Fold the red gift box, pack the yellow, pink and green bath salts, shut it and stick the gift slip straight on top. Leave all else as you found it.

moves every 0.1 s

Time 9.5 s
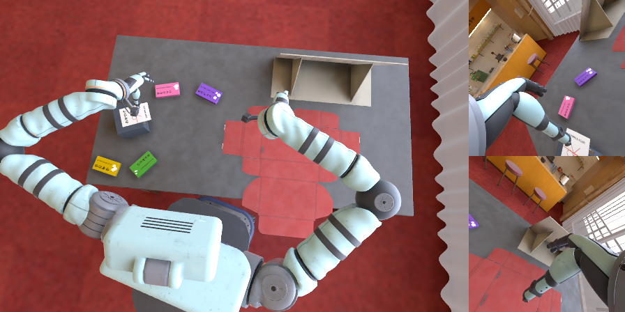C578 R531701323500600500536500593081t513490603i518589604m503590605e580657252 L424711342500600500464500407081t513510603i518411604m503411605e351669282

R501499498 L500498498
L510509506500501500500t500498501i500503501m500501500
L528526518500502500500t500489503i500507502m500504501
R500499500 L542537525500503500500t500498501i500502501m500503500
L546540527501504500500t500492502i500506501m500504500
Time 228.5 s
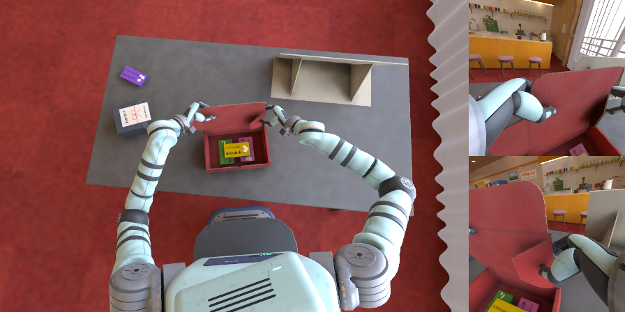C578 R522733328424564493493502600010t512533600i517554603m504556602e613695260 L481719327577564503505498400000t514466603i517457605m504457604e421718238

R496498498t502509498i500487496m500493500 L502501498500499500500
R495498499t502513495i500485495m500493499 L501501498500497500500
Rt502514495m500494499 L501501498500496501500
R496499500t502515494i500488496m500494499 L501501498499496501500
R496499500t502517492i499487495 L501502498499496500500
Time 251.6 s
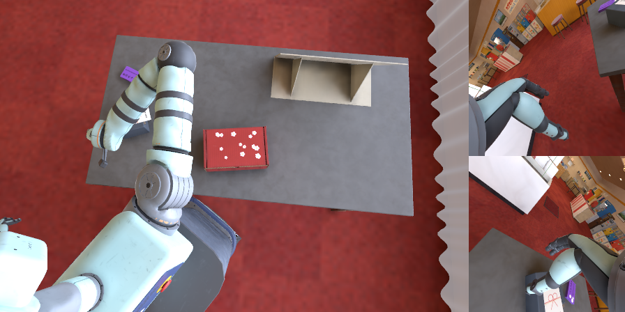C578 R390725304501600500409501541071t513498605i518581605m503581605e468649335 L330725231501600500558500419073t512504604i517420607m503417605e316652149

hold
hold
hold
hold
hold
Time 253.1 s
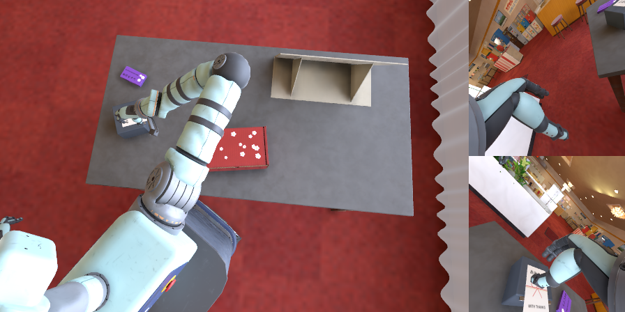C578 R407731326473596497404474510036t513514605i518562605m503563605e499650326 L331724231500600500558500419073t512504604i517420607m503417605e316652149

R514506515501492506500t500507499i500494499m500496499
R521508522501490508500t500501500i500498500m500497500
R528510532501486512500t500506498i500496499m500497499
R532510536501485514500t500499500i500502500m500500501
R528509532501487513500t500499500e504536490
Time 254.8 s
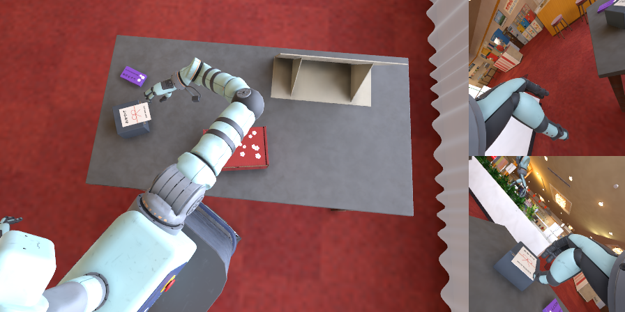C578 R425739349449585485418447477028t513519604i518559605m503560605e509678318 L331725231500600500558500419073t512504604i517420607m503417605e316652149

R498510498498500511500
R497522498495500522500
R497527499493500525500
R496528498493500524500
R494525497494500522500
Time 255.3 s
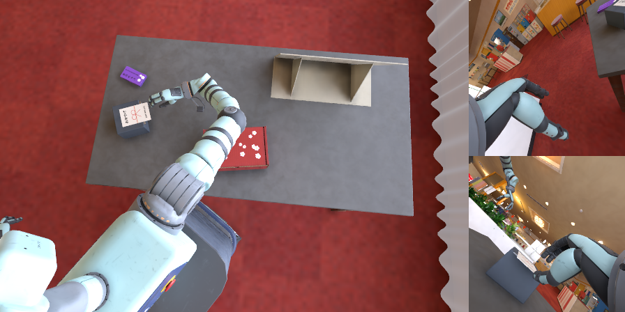C578 R423751348421557477445418485028t513519604i518559605m503560605e497699313 L331724231500600500558500419073t512504604i517420607m503417605e316652149

R491520496496500518500
R487511494497500511500
R484504494499500504500
R483501494500500501500
R484500494t500502500i500497500m500498500
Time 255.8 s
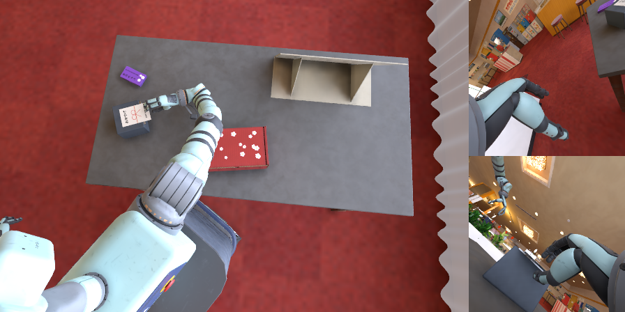C578 R415755345414544475458410488028t513519604i518559605m503560605e479709312 L331725231500600500558500419073t512504604i517420607m503417605e316652149

R490499496t500505500i500494500m500496500
Rm500496500
Rt500504500i500494500m500496500
Rt500504500i500494500m500496500
Ri500494500m500496500
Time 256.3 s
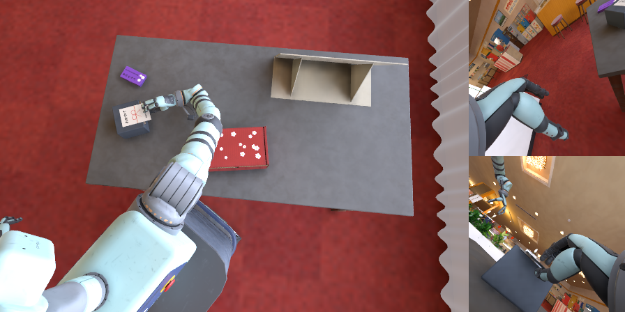C578 R413756345414544475458410488015t513525604i518551606m503554605e478710311 L331725231500600500558500419073t512504604i517420607m503417605e316652149

Rt500504500i500494499m500496500
Rt500504500i500494499m500496500
Rt500504500i500494500m500496500
Rt500504500m500495500
Rt500504500m500495500
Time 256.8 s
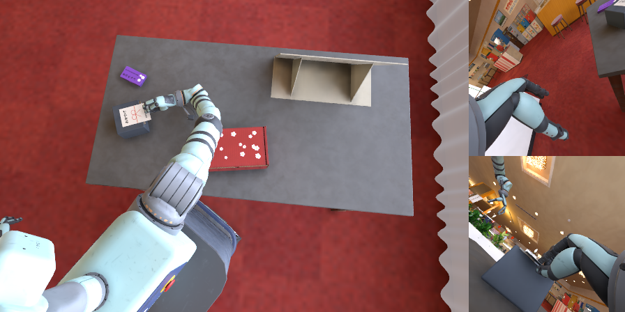C578 R413755345414544475458410488003t513530604i518544606m503548605e478709311 L331725231500600500558500419073t512504604i517420607m503417605e316652149

Rt500504500m500495500
Rt499500500m500495500
Rt500503499i500495498m500500499
Rt501507497i499492497m500500499
Rt501512496i499490496m500499498
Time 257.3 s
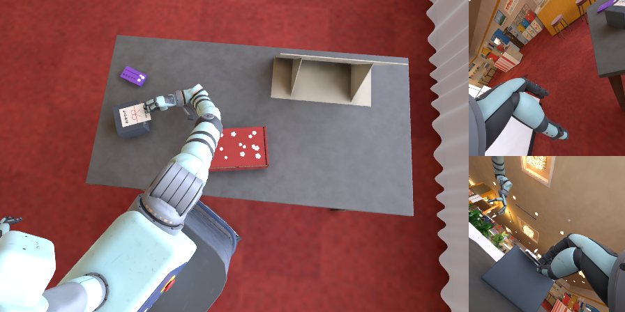C578 R413755345414544475458410488000t513531604i518543606m503544604e479709311 L331725231500600500558500419073t512504604i517420607m503417605e316652149

hold
hold
Rt501509497
Re498495505
Re497491508
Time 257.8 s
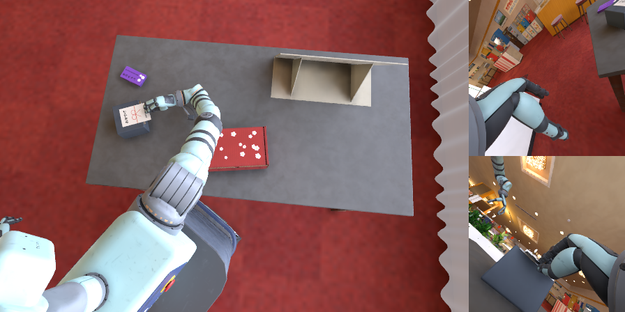C578 R413755345414544475458410488000t513533604i518543606m503544604e478709312 L331724231500600500558500419073t512504604i517420607m503417605e316652149

Re497491509
Re497492508
Re496492508
Re494492508
Re493492507
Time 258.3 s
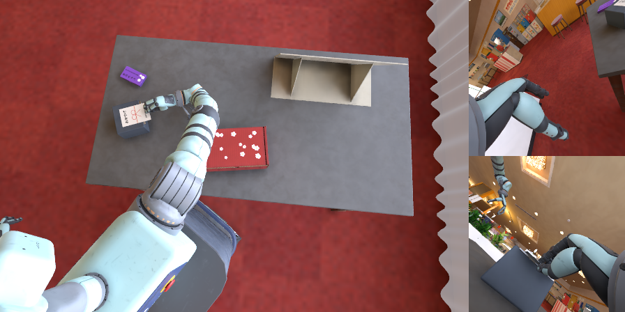C578 R413755345414544475458410488000t513533604i518543606m503544604e476704317 L331725231500600500558500419073t512504604i517420607m503417605e316652149

R502499499
R506498500e498496503
R511496502
R518491504
R524485505
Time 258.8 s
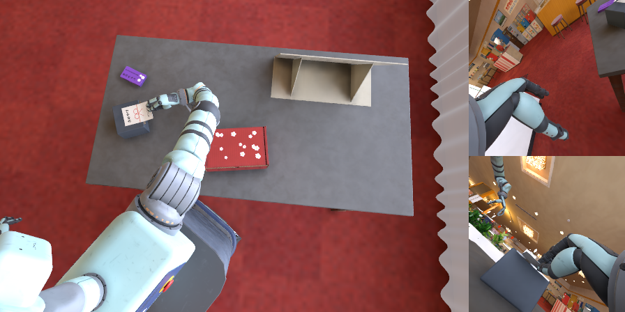C578 R418753346414544475458410488000t513533604i518542605m503544604e478700319 L331725231500600500558500419073t512504604i517420607m503417605e316652149

R521477505
R516469503
R511461502500500500500
R505459497500501500500
R498464490500503501500
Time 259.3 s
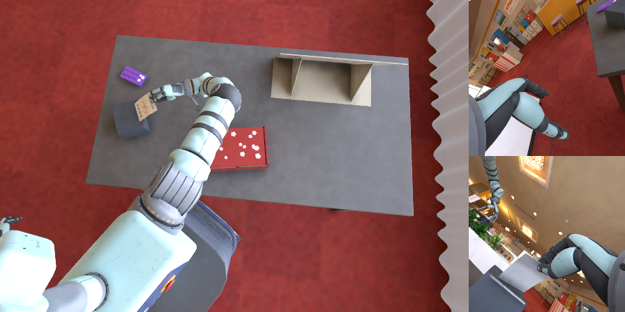C578 R424735347413544477457410489000t513533604i518541605m503544604e493683324 L331725231500600500558500419073t512504604i517420607m503417605e316652149

R489473481500506502500
R478483471500510502500e513480500
R471491463500513502500
R466495458500514502500
R463496457501514502500
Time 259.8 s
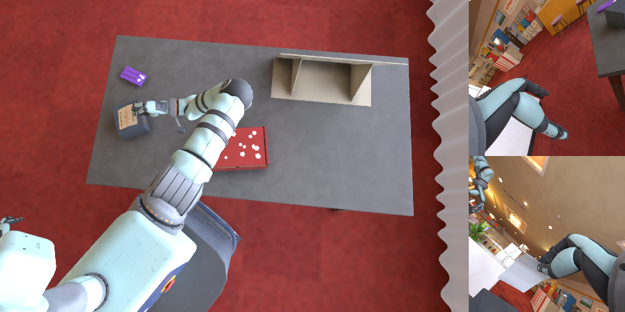C578 R410729330409542497458409498000t513533604i518541605m503544604e501674323 L331725231500600500558500419073t512504604i517420607m503417605e316652149

R463497456501515502500
R463497456501515502500e496531491
R463497456500515502500e491539488
R463497456500515502500
R462497456501515502500
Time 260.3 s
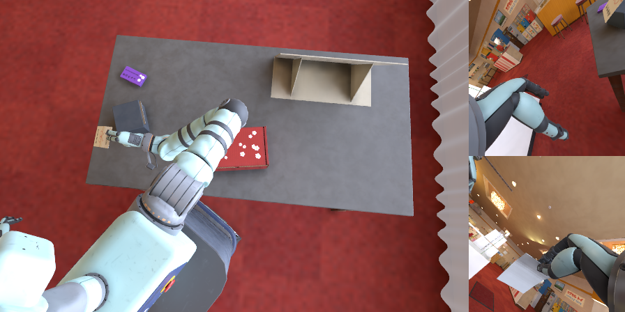C578 R389728307411539523462408509000t513533604i518541605m503544604e498693317 L331725231500600500558500419073t512504604i517420607m503417605e316651149

R462497456501515502500
R463497457500515502500e470558459
R463498457500515501500e464554452
R462498457501515501500e459549445
R464497459501514502500e458539442
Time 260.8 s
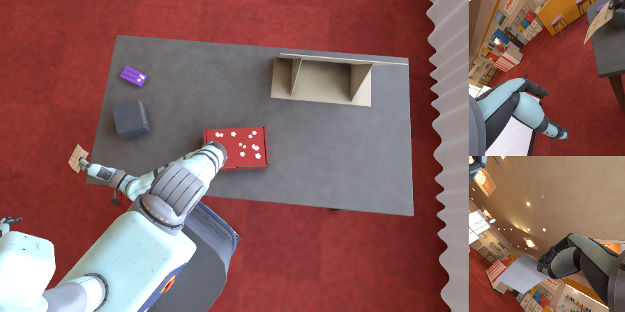C578 R369727285420535548469406518000t513533604i518541605m503544604e481723292 L331725231500600500558500419073t512504604i517420607m503417605e316652149

R469497464500513502500e461527447
R476498471500510501500
R483498479500507500500
R490498488500504500500e483502487
R497499495e491500499
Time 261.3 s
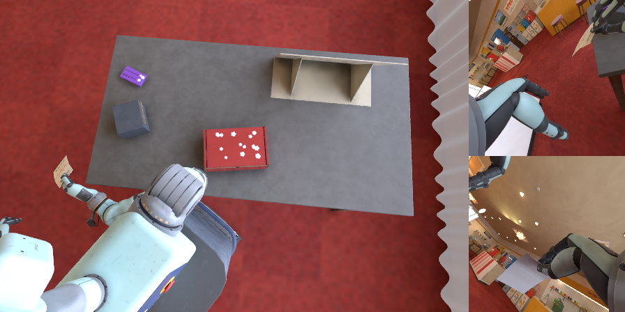C578 R358727273428534560473406521000t513533604i518541605m503544604e465731272 L331725231500600500558500419073t512504604i517420607m503417605e316652149

Re497500501
hold
R501498500
hold
Ri499493497m501497499
hold
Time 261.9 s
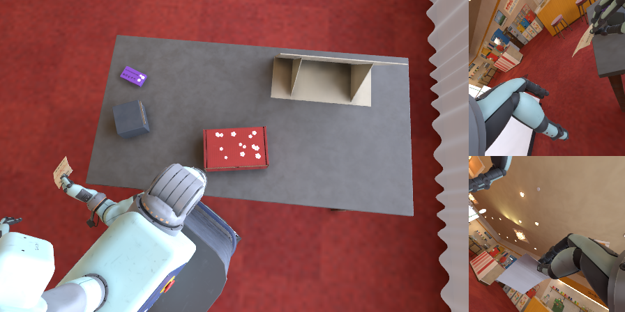C578 R358727273427534560473406521000t513533604i518541605m503544604e465731272 L331725231500600500558500419073t512504604i517420607m503417605e316652149

hold
R503499501
hold
R502499501
hold
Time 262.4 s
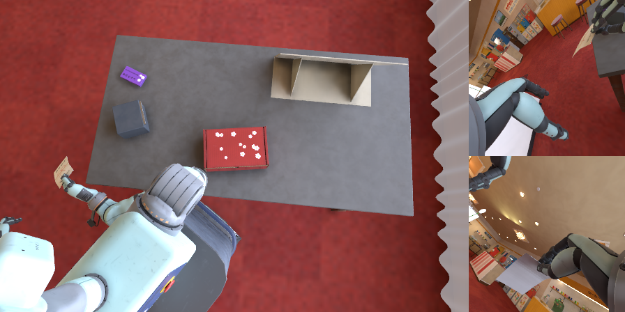C578 R359727273427534560473406521000t513533604i517541605m504544604e465731272 L331725231500600500558500419073t512504604i517420607m503417605e316652149

hold
hold
B498498495
B491493483
B482487468
B474481453
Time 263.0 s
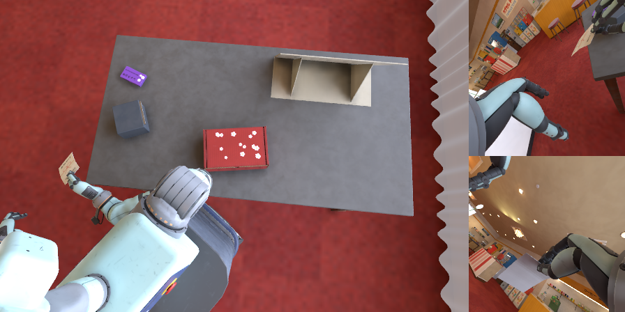C578 R365727277431535563474406523000t513533604i517541605m504544604e474731271 L335725236501600500554500416073t512504604i517420607m503417605e318652155

B469477442
B465474435
B463473432
B464474434
B467477441
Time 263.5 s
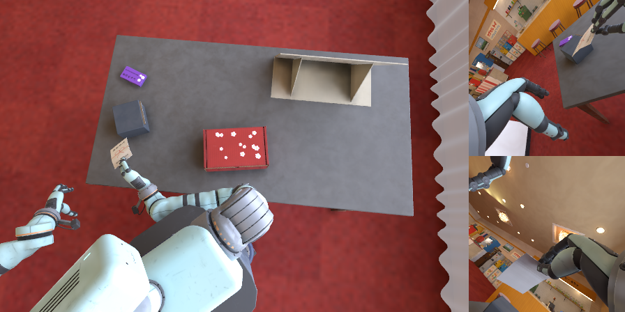C578 R410727288448534578481406528000t513533604i517541605m504544604e511731257 L371724256500600500532500405073t512504604i517420607m503417605e332652182

B473481450
B480486463
B489491479
B496495491
B499493487
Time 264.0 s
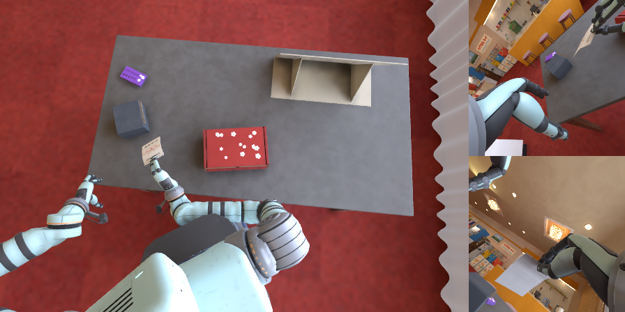C578 R432727289457534584484406530000t513533604i517541605m504544604e528731246 L389724262500600500521500402073t512504604i517420607m503417605e341652194

B497486472
B494479457
B492472445
B491467437
R504498499500500501500t502508497 B490465432
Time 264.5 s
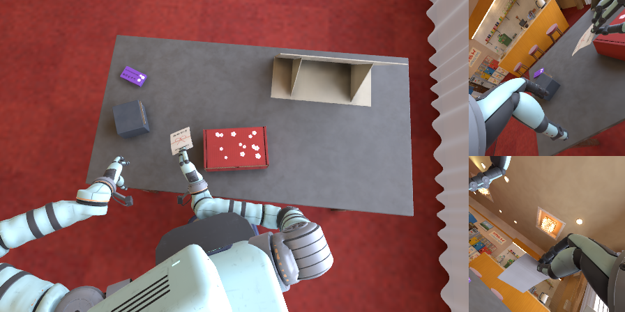C578 R460727298473534590490406533000t513533604i517541605m504544604e549731238 L414724279500600500503500400073t512504604i517420607m503417605e356652219

R500499499 B490466432
B490469436
B492473445
B494478456
B496485471
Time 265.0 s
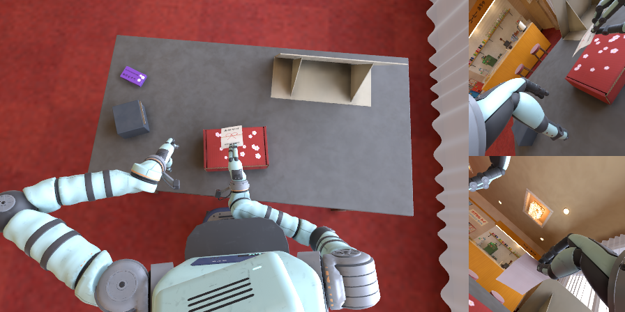C578 R500727300493534594498406534000t513533604i517541605m504544604e572731223 L450724292500600500481500402073t512504604i517420607m503417605e379652247

B498493486
hold
Ri500494498m500497498
hold
hold
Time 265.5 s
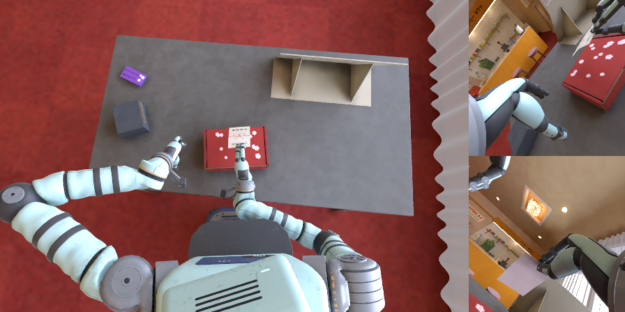C578 R503727300496534594498406534000t513533604i518541605m504543603e574731221 L453725293500600500479500402073t512504604i517420607m503417605e382652249

hold
R499508498500501503500 Lt500498500i500494498m500501500
R494518498500502506500t503518493i498488495m500495498 L503499501t500492500i500499498m500507500
R491521498500502507500t505529484i497480489m500491495 L510505509t500488500i500504498m500512500
R492520498500502506500t506534479i497477486m500489493 L519511518t500488500m500512500
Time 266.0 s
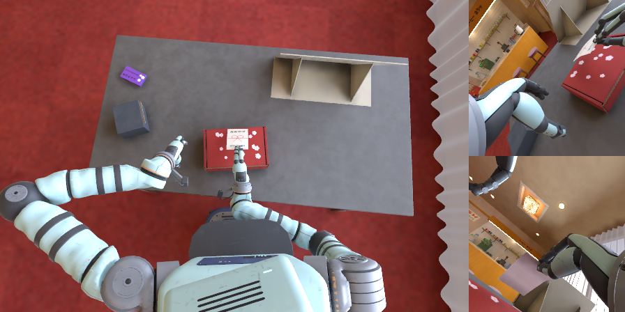C578 R501734300495534594506406534000t513534604i517541605m504542603e569732220 L455726295500600500479500402063t512498605i517421606m503423605e384653252

R496516498500501504500t506534479i497475485 L524513522t500489500i500508499m500512500
R500511497499500502500m501490494 L526512522t500490500i500511500m500511500
R501508495498500501500m500489494 L526511521t500496500i500513500m500505500
R501508494497500500500 L526512521501499500500t500497500i500505500m500504500
R501508494496500500500 L527513519t500498500i500505500
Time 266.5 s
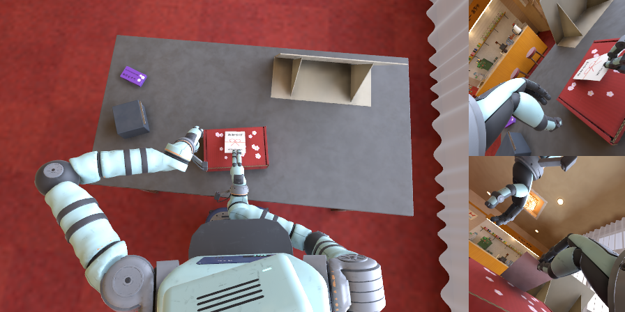C578 R500741298495536593510407536000t513534603i518541605m504542603e567732219 L468734308500600500479500402038t512486605i517435605m503436605e397662265

R501508494494500500500 L530514517t501492499i500504500m500504499e531515520
R501508495494500499500 L538516511502500499500t500499500i500502500m500501500e535519519
R501508495494500499500 L545518505504500499500t501491498i500506499m500504499e538525516
R501508496495500500500 L547519501504500499500t500502500i501500500m500499500e540528513
R501508496495500500500 L543519499504500499500e538526509
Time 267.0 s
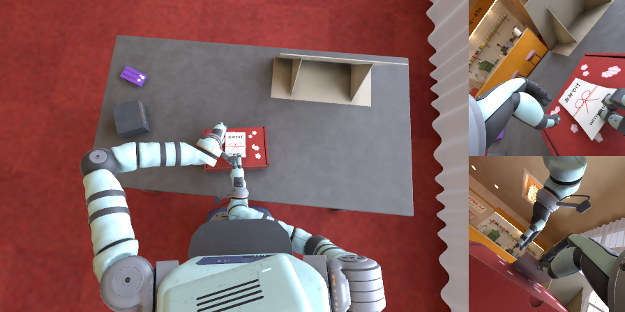C578 R500747296495545589509412546000t513534603i518541605m504542604e567732216 L490744314501600503480503402027t513479604i517440605m503440605e416673275

R501508497496500500500 L530517498
R500506497497500500500 L515513498502500500500
R500504498 L506511497
L501510497
L500510497
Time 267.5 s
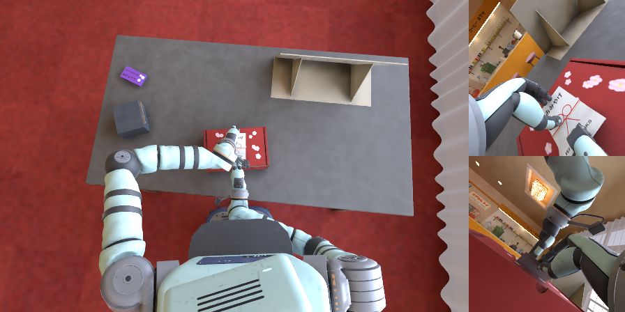C578 R500750295495550587509414550000t513534603i518541605m504542604e566733215 L498752313501600506480506402033t513483604i518438605m503438605e425681275

Rt504526486i497481490m500491495 L500509498
R501497500t501510496i499493497m500497498 L500507499
Rt500499500i500501500m500501500
R501497501t500499500m500501500 Lt501501501
R501496500t500498500i500502501m500502500
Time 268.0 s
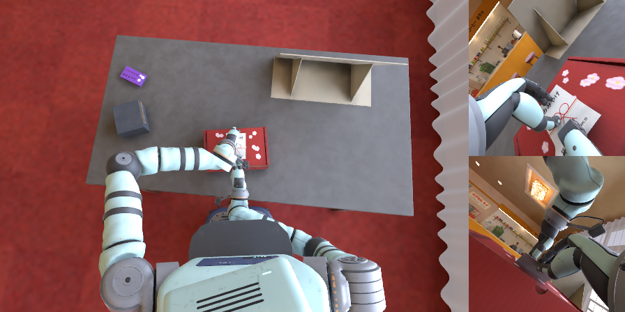C578 R500750295496550587509414550000t513532604i518542605m504543604e566733216 L498753313501600505480505402032t512483604i518438605m503438605e425682275

R501496496t500498500i500502501m500503500 Lt502502501
R501497492t500496499i500507500m500506500e503500497 Lt502502501
R500497489t499494499i500513501m500508501 Lt502502502
R500495487t498495499
R500494484i500506499m500504501
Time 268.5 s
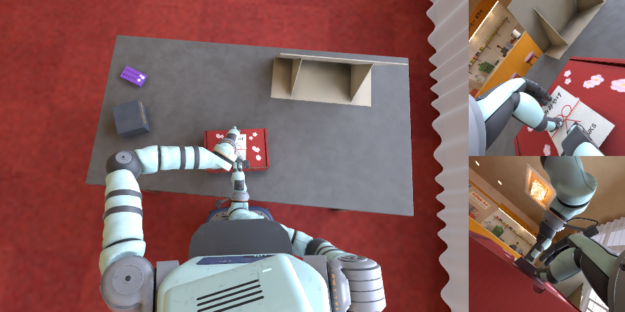C578 R500749292496550587509414550018t513522605i518553606m504551604e568733214 L499753313501600504479504402038t513488605i518438605m503438605e425681275

R501495482m500502501 Lt501496501
R503495481t500502500 Lt500494500
R508494482t500500501i500504500m500505500e512499490 Lt500494500
R522490487t500494500i500509500m500510500e526497493
R537486494t500488500i500514500m500515500e538494492 L499507501t500494499
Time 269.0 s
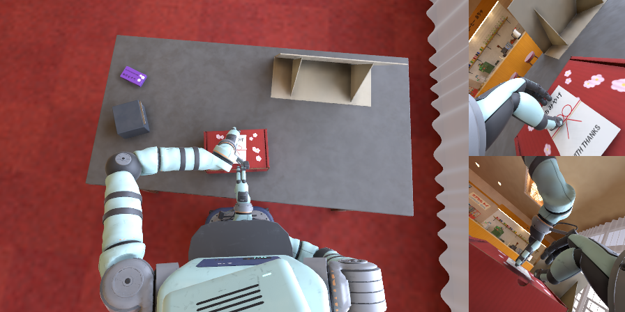C578 R505746282495550587509414550023t512521605i518557605m504557605e575732207 L499753312501600504480505402036t514486605i518438605m503438605e425681275

R548483501t500483500i500517500m500517500e545491493 L499505501
R553482506t500485500i499515500m500515500e548487497 L499503501t500497499i500497500m500497500
R552483512e547483503 L500503498t500503500i500491500m500492500
R551485518e545479509 L501502494t500508500i500488500m500489500
R549487522i500502500e542477513 L502502491501500500500t500511500
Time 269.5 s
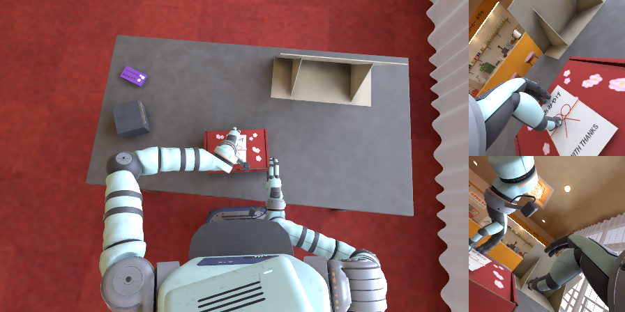C578 R533737287495550586509414551060t512503605i517576605m504576605e601724208 L499753311501600505480505402042t512485604i518431605m503431605e425682275

R548488524e539474515 L502502489500500500500t501513500
R548489525 L502502487t501514500
R545489522 L502502487500500500500t501513499
R527492513 L501502488
R508497504 L501502488500500500500t502508499
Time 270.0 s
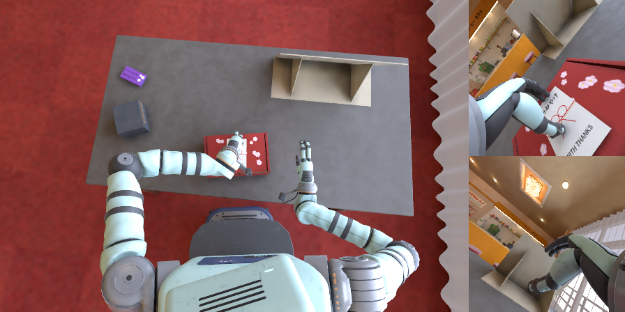C578 R556732299495550587509414550062t512502604i518577605m504576605e619710215 L501753306501600504479504402059t512498604i518426605m503426605e425684274

L501502489500500500500
L501502489499500500500t502505500
L501502492m500499501
L500499495t501500501i499502500
L497485497t500486501i499508500m501505500e496489504
